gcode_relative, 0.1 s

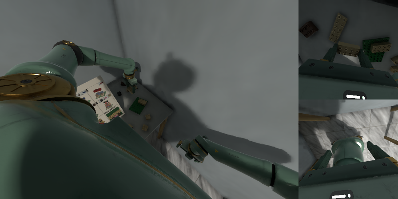R 322 -70 725, 0 0 -100, 0 -100 0, 110. L 408 483 828, -9 2 -100, -15 -99 0, 62. Base. Head 40 54. Camera 109 47 1404, 44 37 -81, 64 -77 0

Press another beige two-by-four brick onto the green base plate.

T2 G91 G1 X-9.0 Y-20.7 Z0.3 A0.1 B0.5 C2.8 S52.4
